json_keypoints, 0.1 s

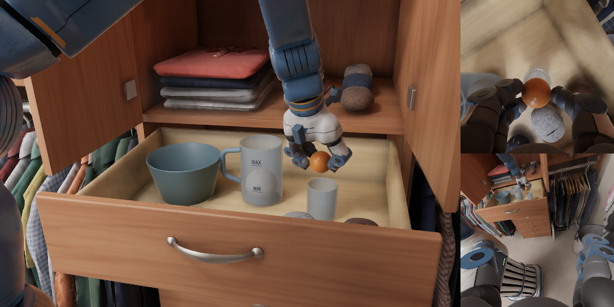R 456 -43 346, -11 87 -48, 97 -1 -25, 115, tips 0 -72 116, 15 70 117, -15 70 117. L 299 671 133, 18 32 -93, 88 -48 0, 33, tips 0 29 115, 15 -28 117, -15 -26 117. Camera 354 -83 457, -27 88 -38, 96 27 -4
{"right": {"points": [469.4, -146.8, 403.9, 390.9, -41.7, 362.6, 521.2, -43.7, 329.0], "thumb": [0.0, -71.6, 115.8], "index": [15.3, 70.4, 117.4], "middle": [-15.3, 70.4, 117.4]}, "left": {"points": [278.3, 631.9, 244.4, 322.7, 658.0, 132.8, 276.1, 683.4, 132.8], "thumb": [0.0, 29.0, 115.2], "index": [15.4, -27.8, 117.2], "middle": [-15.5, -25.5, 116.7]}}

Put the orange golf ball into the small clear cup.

{"right": {"points": [470.2, -146.2, 403.7, 391.6, -41.1, 362.3, 521.9, -43.1, 328.7]}, "left": {"points": [285.3, 643.2, 229.1, 319.5, 668.4, 115.2, 286.1, 686.6, 115.6], "thumb": [0.0, 24.6, 113.5], "index": [13.7, -22.8, 115.3], "middle": [-14.4, -22.0, 115.6]}}
